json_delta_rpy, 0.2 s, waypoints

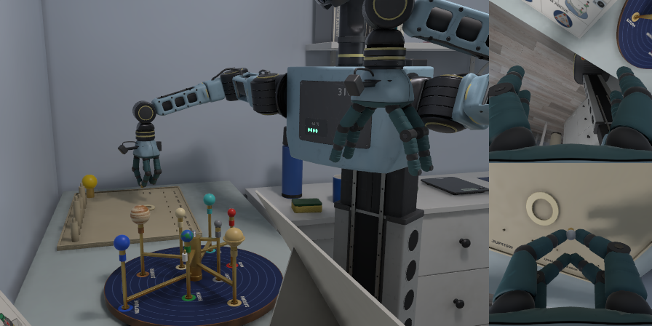R 206 -638 82, 0 -1 -100, -6 -100 1, 7, tips 18 -11 131, 19 12 131, -19 5 130, -19 -6 130. L 371 262 307, 0 0 -100, 0 -100 0, 112, tips 19 66 131, 19 -66 131, -19 -66 131, -19 66 131. Base. Camera 1007 615 448, -69 -70 -21, -71 70 0

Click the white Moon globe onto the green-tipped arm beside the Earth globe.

{"right": {"position": {"x": 43.9, "y": 71.4, "z": 15.5}, "rotation": {"roll": 0.5, "pitch": -0.1, "yaw": 26.5}, "grip": 0.00, "thumb": {"thumb_x": 0.0, "thumb_y": 10.3, "thumb_z": -4.6}, "index": {"index_x": 0.0, "index_y": -17.9, "index_z": -8.0}, "middle": {"middle_x": 0.0, "middle_y": -14.0, "middle_z": -7.0}, "ring": {"ring_x": 0.0, "ring_y": 13.8, "ring_z": -6.9}}, "left": {"position": {"x": -0.2, "y": -0.4, "z": 0.0}, "rotation": {"roll": -0.1, "pitch": 0.0, "yaw": 0.0}}, "base": {"forward": -0.1, "left": 0.1, "turn_left": 0.0}}
